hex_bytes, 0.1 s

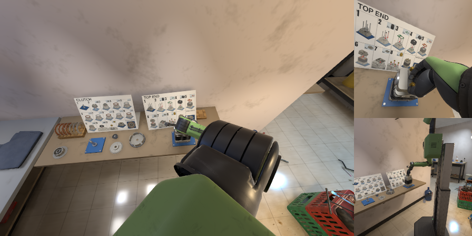R 23 680 401, -11 99 -3, 28 6 96, 16, tips 15 33 124, 25 66 125, 7 63 125, -10 44 55. Base. Head -49 54. Camera 892, 0 81 58, 100 0 0

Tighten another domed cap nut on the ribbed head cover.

8058087FF82279E876D88800800800800800800800800800800800800800800800800800
